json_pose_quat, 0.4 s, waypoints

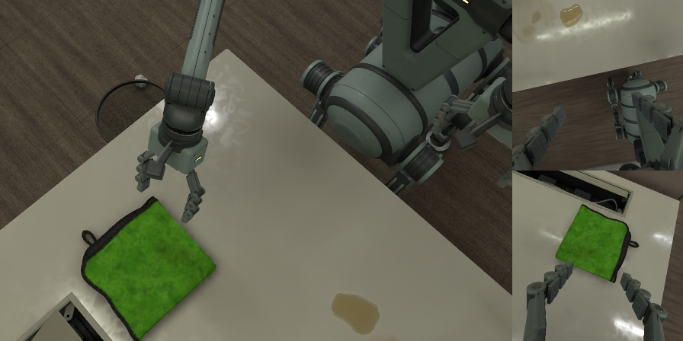R 788 -70 126, 46 9 -89, 18 -98 -1, 90. L 406 259 252, 0 0 -100, 0 -100 0, 116. Camera 884 261 1009, -26 -27 -93, -71 70 0
{"right": {"position": [0.788, -0.070, 0.126], "rotation": [0.025, -0.967, -0.086, -0.238], "gripper": 0.090}, "left": {"position": [0.406, 0.259, 0.252], "rotation": [0.000, -1.000, 0.000, -0.001], "gripper": 0.116}}

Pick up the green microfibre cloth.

{"right": {"position": [0.864, -0.040, 0.042], "rotation": [0.033, -0.949, -0.105, -0.297]}, "left": {"position": [0.406, 0.260, 0.252], "rotation": [0.000, -1.000, 0.000, 0.000]}}
